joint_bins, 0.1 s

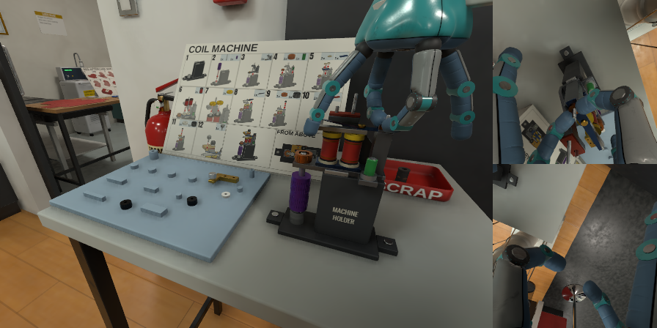R joints 112 71 -91 112 -64 85 -10, 403 -240 244, 0 -1 -100, -34 -94 1, 30, tips 0 -21 111, 94 0 111, 0 22 111, -93 0 111. L joints 93 22 -70 84 -86 93 -83, 431 -14 153, -1 -1 -100, -96 -28 1, 7, tips 0 11 111, 75 0 122, 0 -10 111, -75 0 122. Torso joints 468. Base. Head 22 24. Camera 162 35 216, 85 34 -41, 37 -93 0

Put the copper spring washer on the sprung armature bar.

128 128 128 128 128 128 128 60 128 128 128 128 128 128 128 128 128 128 128 128 128 128 128 128 128 128 128 32 128 129 128 128 128 128 128 127 128 128 128 128 128 128 128 128 128 128
